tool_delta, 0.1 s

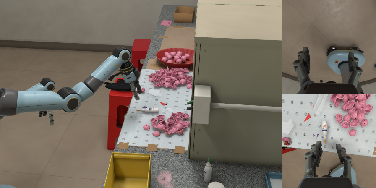R -26 941 1701, 30 95 4, -1 5 -100, 44. L -564 1259 1976, -12 99 -9, 60 0 -80, 104. Camera 1809, 0 48 88, 100 1 0

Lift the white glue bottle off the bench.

R495501518 L500500529500498500500
